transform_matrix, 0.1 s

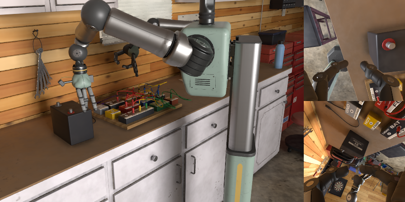R 534 -256 290, 39 66 -64, -90 10 -43, 20, tips 0 -20 128, 23 102 129, 0 18 130, -23 98 133. L 557 146 202, -3 5 -100, 67 -74 -5, 25, tips 0 22 145, 23 -103 129, 0 -21 147, -23 -102 129. Base. Camera -60 1265 658, 25 -91 -33, -97 -26 -2
right matrix: 0.222 -0.896 0.385 0.534 -0.740 0.102 0.664 -0.256 -0.635 -0.433 -0.640 0.290; gripper: 0.020; thumb: 0.000 -0.020 0.128; index: 0.023 0.102 0.129; middle: 0.000 0.018 0.130; ring: -0.023 0.098 0.133
left matrix: 0.741 0.671 -0.027 0.557 0.672 -0.739 0.046 0.146 0.011 -0.052 -0.999 0.202; gripper: 0.025; thumb: 0.000 0.022 0.145; index: 0.023 -0.103 0.129; middle: 0.000 -0.021 0.147; ring: -0.023 -0.102 0.129
base: 0.000 0.000 0.000

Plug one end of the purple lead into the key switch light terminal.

right matrix: 0.115 -0.920 0.374 0.541 -0.724 0.180 0.666 -0.259 -0.681 -0.347 -0.645 0.290; index: 0.023 0.103 0.130; ring: -0.023 0.102 0.130
left matrix: 0.740 0.672 -0.027 0.558 0.672 -0.739 0.046 0.147 0.011 -0.052 -0.999 0.201; gripper: 0.024
base: 0.000 0.000 0.001
